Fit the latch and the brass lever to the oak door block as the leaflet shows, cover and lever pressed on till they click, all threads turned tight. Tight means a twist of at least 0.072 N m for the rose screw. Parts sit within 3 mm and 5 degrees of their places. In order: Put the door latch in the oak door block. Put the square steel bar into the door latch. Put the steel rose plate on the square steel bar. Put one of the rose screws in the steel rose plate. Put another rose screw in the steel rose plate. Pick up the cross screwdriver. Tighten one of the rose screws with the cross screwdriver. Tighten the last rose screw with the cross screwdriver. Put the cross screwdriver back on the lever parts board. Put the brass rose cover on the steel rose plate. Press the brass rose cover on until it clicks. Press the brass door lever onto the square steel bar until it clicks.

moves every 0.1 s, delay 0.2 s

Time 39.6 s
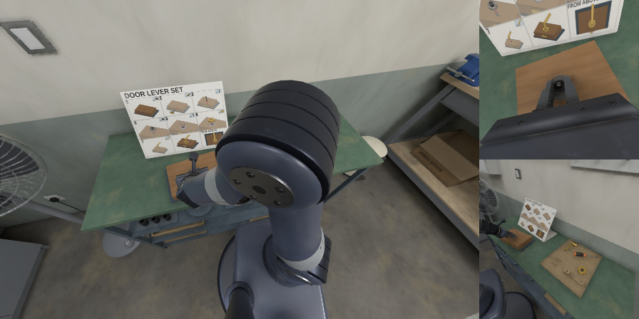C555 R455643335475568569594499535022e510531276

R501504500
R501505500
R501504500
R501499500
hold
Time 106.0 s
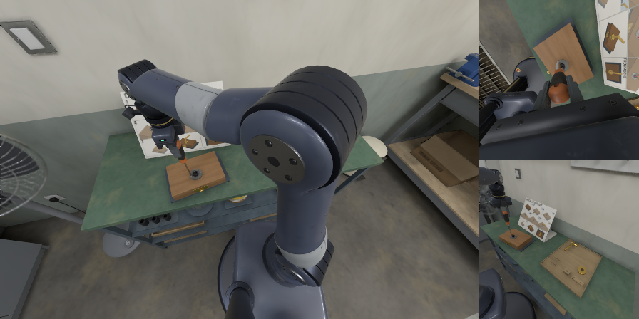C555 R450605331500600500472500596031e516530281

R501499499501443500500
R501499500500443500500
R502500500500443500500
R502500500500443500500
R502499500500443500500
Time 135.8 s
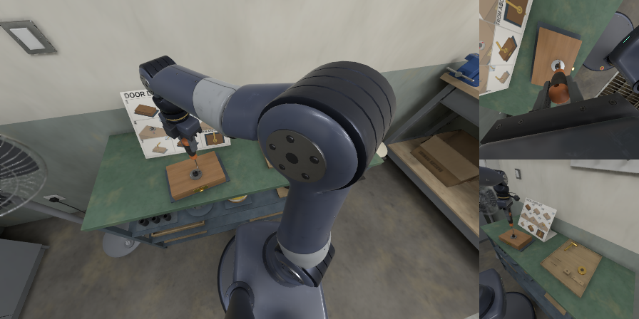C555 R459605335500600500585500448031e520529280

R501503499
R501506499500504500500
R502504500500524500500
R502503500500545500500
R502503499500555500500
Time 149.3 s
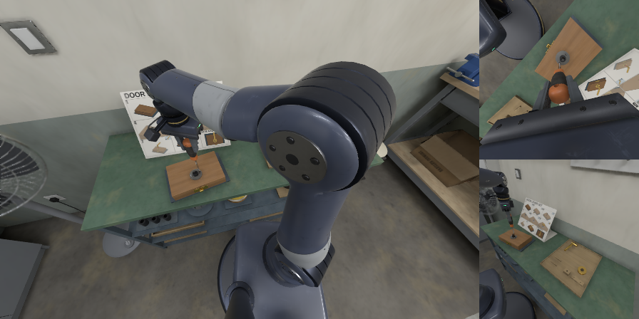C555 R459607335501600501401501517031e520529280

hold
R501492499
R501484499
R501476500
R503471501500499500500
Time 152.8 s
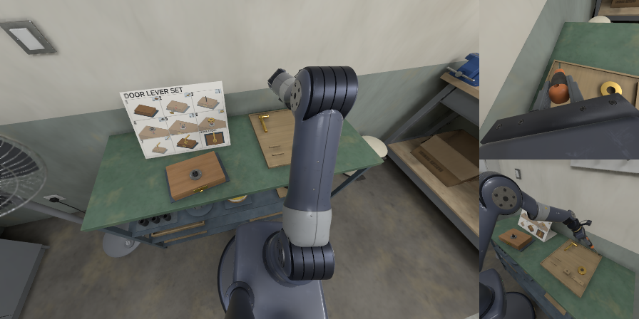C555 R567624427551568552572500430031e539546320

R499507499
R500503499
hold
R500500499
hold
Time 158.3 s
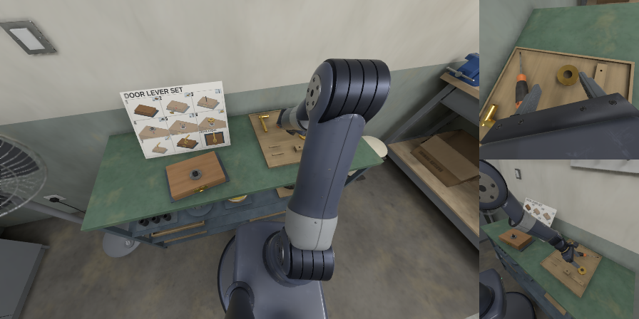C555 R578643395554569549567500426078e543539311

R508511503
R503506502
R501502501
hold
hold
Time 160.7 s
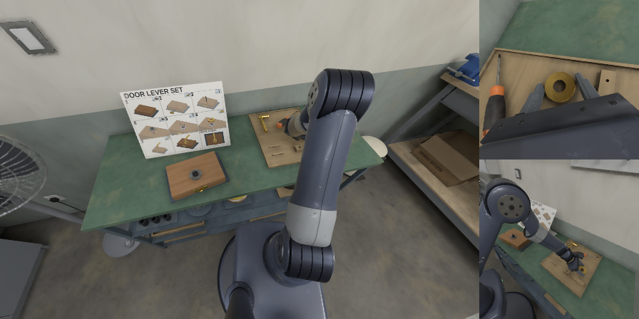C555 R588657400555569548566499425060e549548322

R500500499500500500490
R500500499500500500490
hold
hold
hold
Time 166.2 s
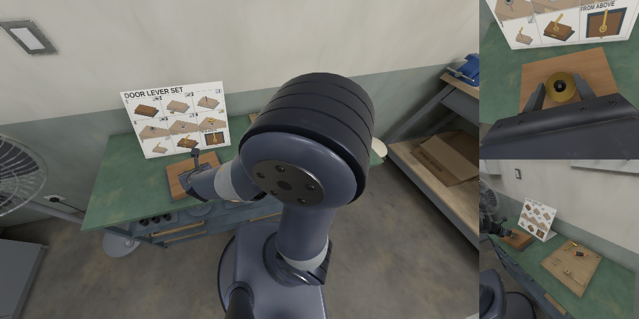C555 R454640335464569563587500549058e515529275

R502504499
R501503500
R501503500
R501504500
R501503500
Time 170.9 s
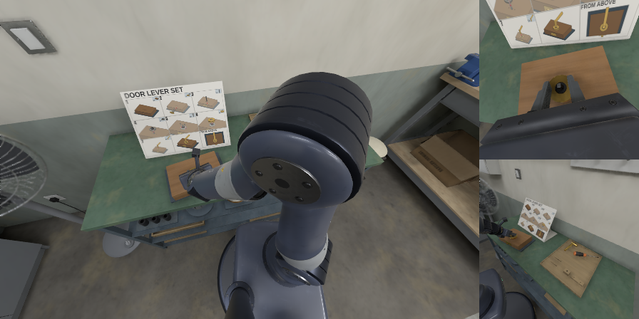C555 R454641335463569563587500550034e515529276

R501506500
R501508500
R501508500
R502509499
R502512499499500499500
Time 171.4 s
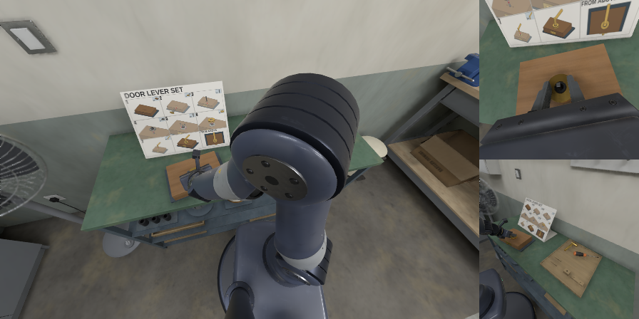C555 R454643335463569563587500550034e513530277

R501513499
R501515499
R502516499
R502517499
hold
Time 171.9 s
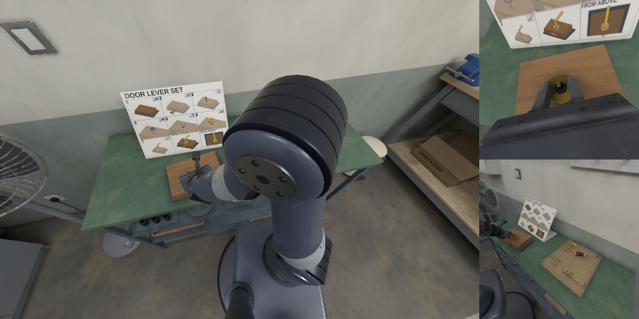C555 R454643335463567565587500550034e511531278

R502516500
R502512500
R502507499
R502501500
R501496500
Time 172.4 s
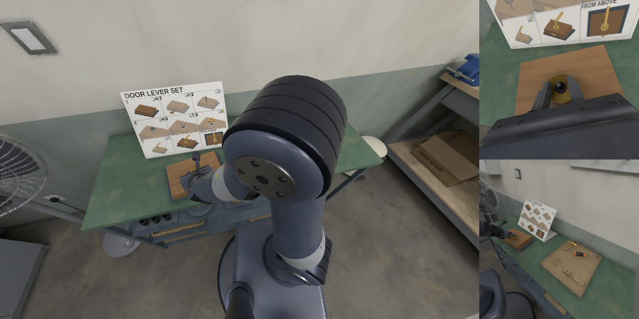C555 R454643335463566565587500550034e511531278

R500495500
hold
hold
hold
R502495498
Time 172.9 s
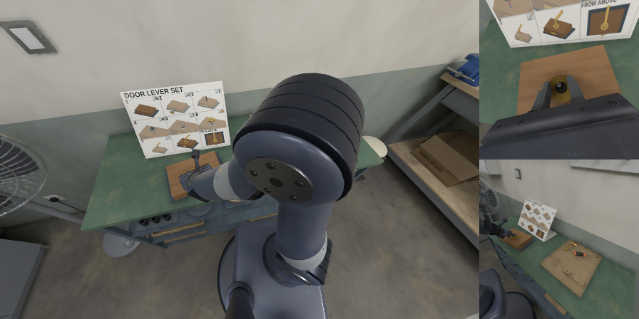C555 R454642335464569563587500550034e514529276

R503490496500500500504
R505483493
R508478494
R515477501499501499500
R523481512497503498500
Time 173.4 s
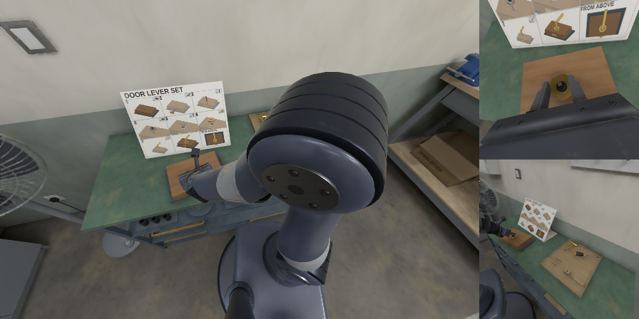C555 R455638333464569563587500550038e518528273

R532488527497506498500
R540494539497507499500
R541500545498506499500
R541502547499506499500
R541504547501505500500
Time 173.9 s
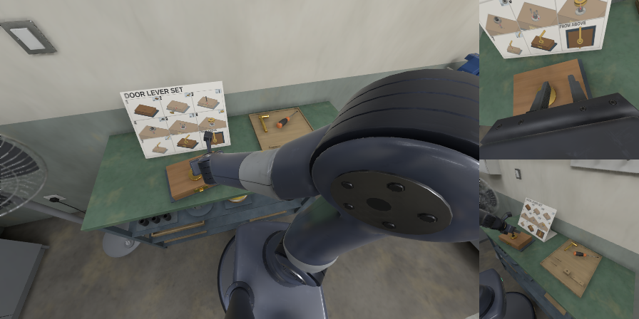C555 R469630343470573562590500544038e530525270

R541504546502504500500
R541505546502504500500
R540506546503504500500
R539507544503503500500
R540507543504503500500
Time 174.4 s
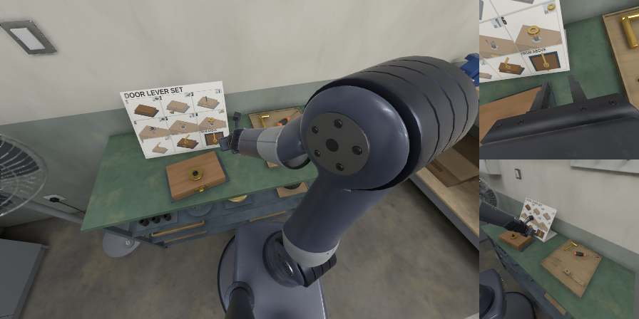C555 R490632368475572565593500536038e531527280

R541508544505503501500
R541509545505504501500
R541510545506505501500
R541510545507505502500
R540512544507505502500
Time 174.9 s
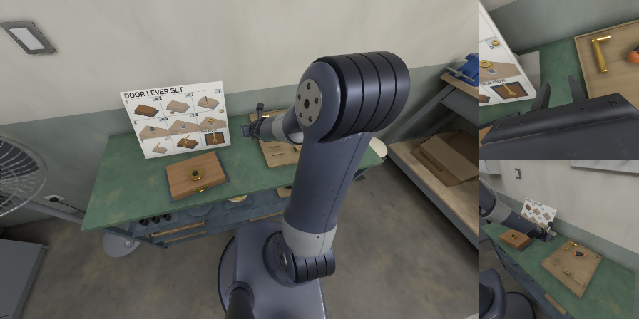C555 R512637392478567571595500530038e534532298

R536514541506506502500
R527516536505505501500
R517518528504503500500
R507517518502502500500
R501513510
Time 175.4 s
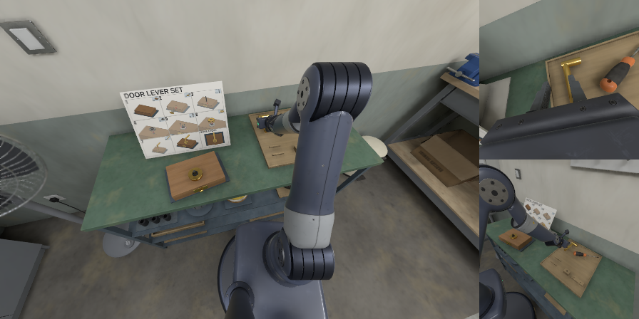C555 R531644415483558580598500520038e541543317

R499508505
R499504502
hold
hold
hold
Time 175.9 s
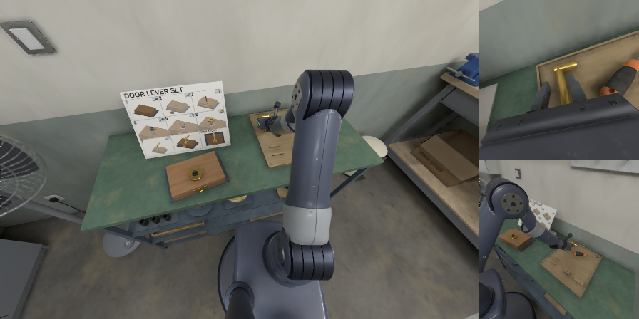C555 R532651421485556581598500519038e541549324

hold
hold
R500499498
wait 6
R501504501
R501508503
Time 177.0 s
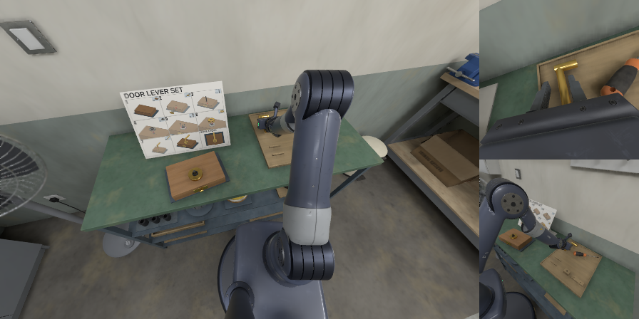C555 R532651421485556581598500519038e541549324

R500510505
R500509506
R500507506
R500506505
R500503504
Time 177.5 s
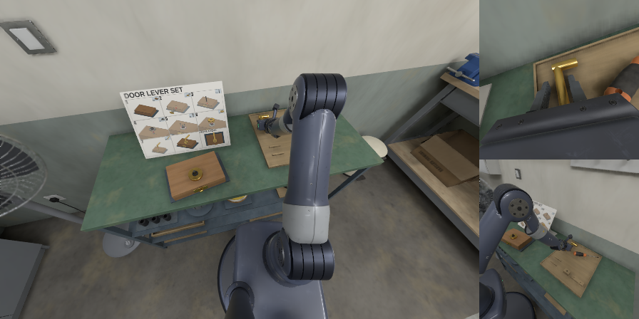C555 R532655423485556581598500519038e541553327

R500501502
hold
hold
R500499499500500500462
hold
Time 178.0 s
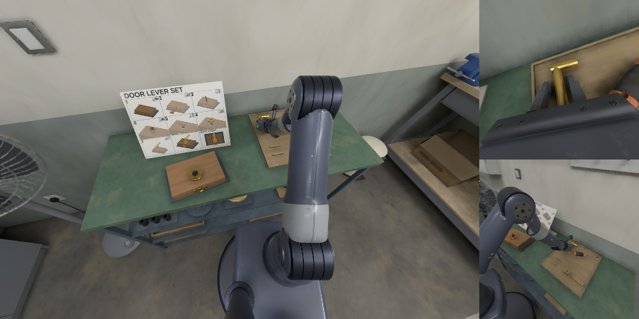C555 R532657425485556581598500519038e541555329

hold
hold
hold
hold
hold
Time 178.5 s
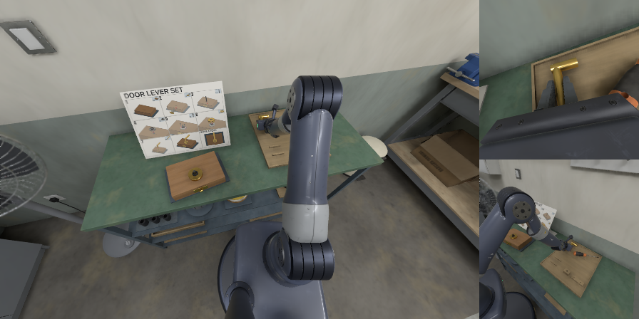C555 R532657425485556581598500519018e541555329

hold
R500496499
R501492499500499500500
R502490497501497500500
R503492494501496500500
R505494489501492500500
R507495485501488500500
R509497482500486500500
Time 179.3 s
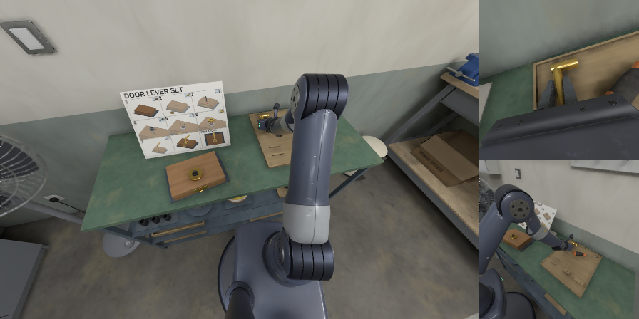C556 R533654423480556580597500524018e542553327

R509498479500484500500
R510499479500484500500
R510500479500484500500
R509501480501485500500
R508501482501487500500
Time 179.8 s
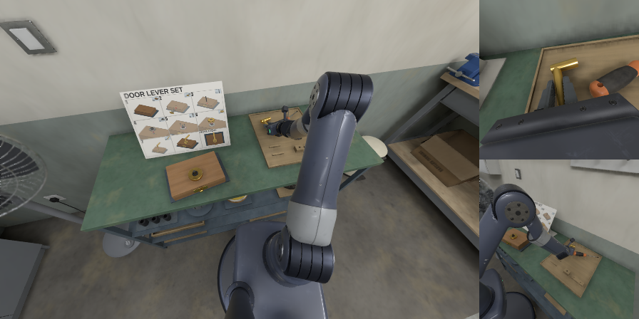C555 R537654413459557571587500550018e552551324

R506502486500490500500
R504503491500494500500
R502503495
R501502498501499500500
R500501499
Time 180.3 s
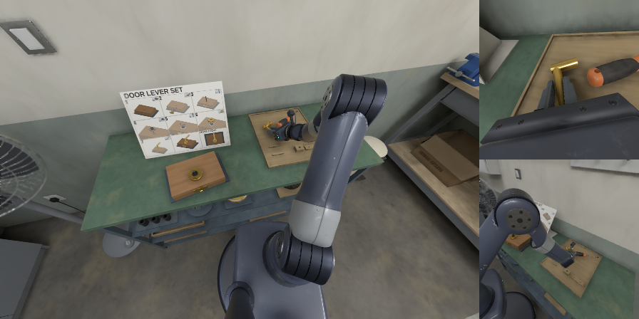C555 R540656406446556563576500565018e559553324

hold
hold
R500500500500500500516
hold
hold
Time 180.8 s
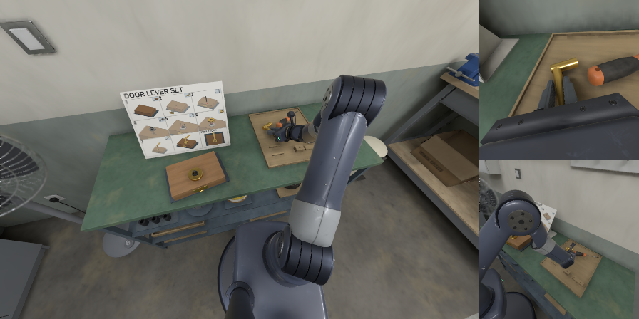C555 R540657406446556563575500566019e559553325

hold
hold
hold
R502493497
R504486495500501500504
R507479493499502502500
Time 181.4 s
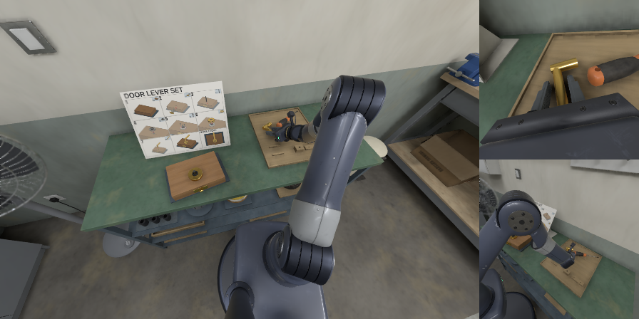C555 R540657406446556563575500566034e559554325

R508474493497505505500
R506474498493514511500
R503477504489523517500
R502482507487527521500
R502485509487528522500
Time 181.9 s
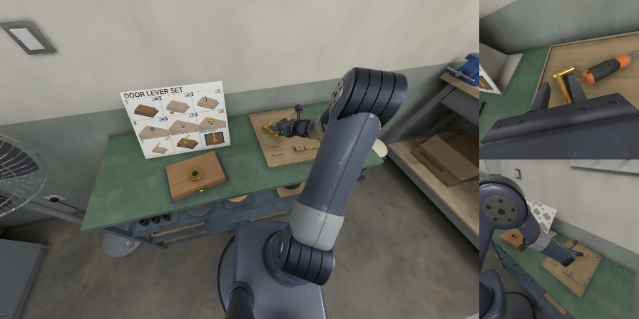C555 R543645404449555567584514552038e559546317

R501488509487528523500
R500490509487529523500
R501490509488529523500
R500491508489528522500
R499492508490529522500
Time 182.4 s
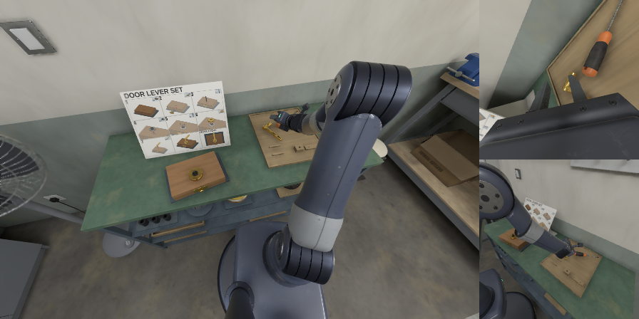C555 R544638410466555576582558495038e553541312

R498491508490530523500
R498492507491530522500
R498492507493531521500
R496493507494532521500
R496495506495532521500
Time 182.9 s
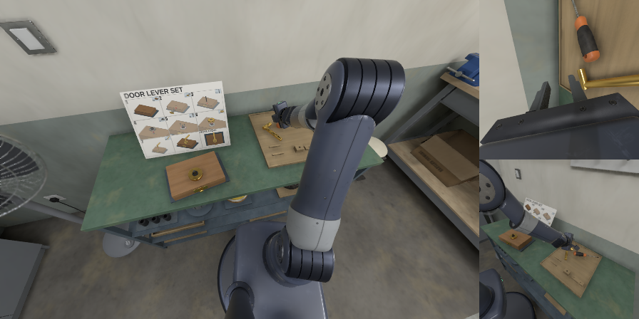C555 R543634414486559579535578448038e546539310

R496497504497531520500
R496498503499531519500
R495500502501531518500
R495502501502532519500
R495504500504533520500
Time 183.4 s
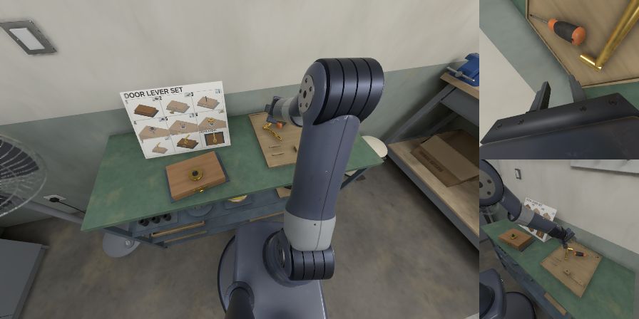C555 R541632417511563577470576442038e539538310

R496505499505533520500
R496505498506533520500
R496505497507533519500
R497506496508532519500
R498506496509532519500
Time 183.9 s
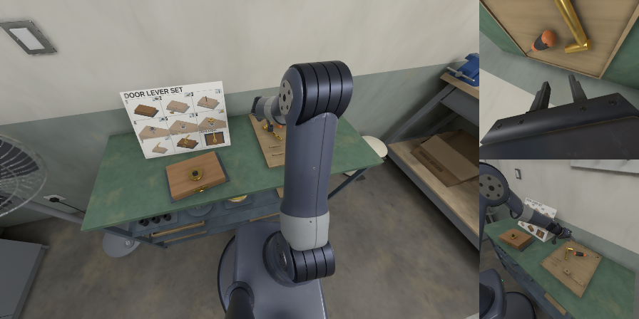C555 R538635417533565568419557484038e532541313

R498507496509532519500
R497508496509532519500
R497510495509531519500
R498512495509530518500
R500516497508526514500
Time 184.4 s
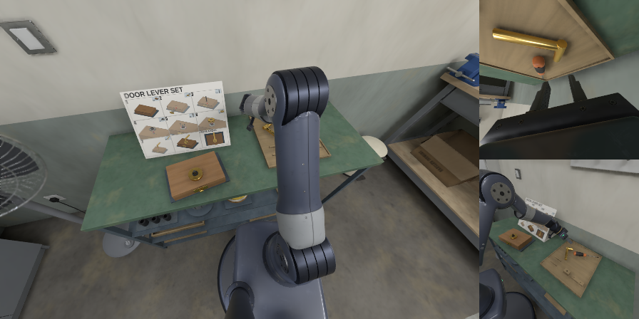C555 R537639415547570554414523545038e526546318

R501518500506520511500
R503517502503512507500
R505514502
R504508502
R502504500
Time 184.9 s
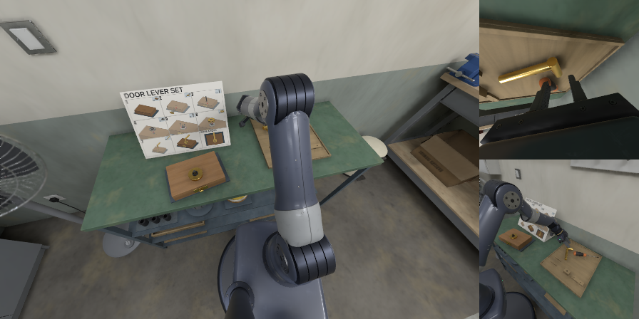C555 R537648415550575543434500576038e524552325

hold
R501499499
hold
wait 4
R502504500
R504509501
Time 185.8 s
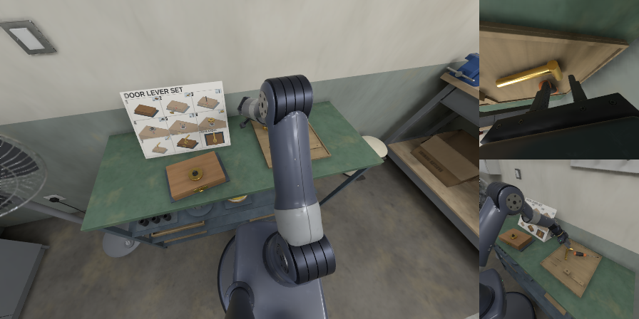C555 R538650416550575544434500575038e525554326

R506511502501501500500
R507510503
R506509503501500500500
R505507502
R504505501
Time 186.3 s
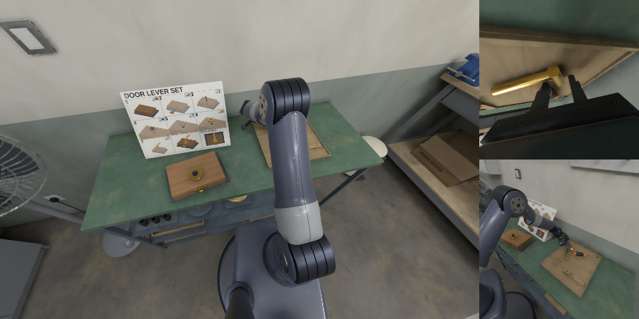C555 R540655417551574544435500576038e525556329

R503502501
hold
hold
R500499499501500500462
hold
